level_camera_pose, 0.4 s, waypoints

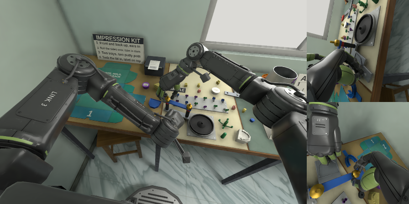R 67 464 407, 0 100 0, -96 0 -29, 24, tips 15 27 124, 24 67 125, 6 66 125, -10 40 62, -22 39 56. L 68 533 300, -27 90 34, -76 2 -65, 0, tips 10 -40 123, 22 -43 120, 7 -52 124, -10 -41 61, -22 -40 55. Base. Camera 560, 0 77 64, 100 0 0
R517616352500600500404500471024t500500500i500500500m500500500r500500500l500500500 L517633325473590534424502435000t500500500i500500500m500500500r500500500l500500500 B500500500

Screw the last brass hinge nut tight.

R517616352500600500403500474018t500504500i500497500m500497500r500500504l501500503 L516636325473591532424500435000t501497499i504489505m500501500l501500500 B500499500
